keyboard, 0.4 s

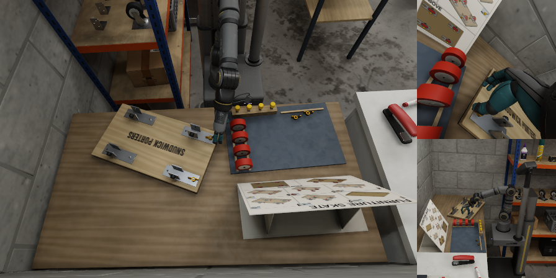R 5 792 404, 0 100 1, -34 1 -94, 41, tips 14 13 105, 20 66 106, 4 67 105. Base. Camera 890, -5 90 44, 100 5 0

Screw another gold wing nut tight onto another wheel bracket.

> d62 s14 q34 middle 1 0 0
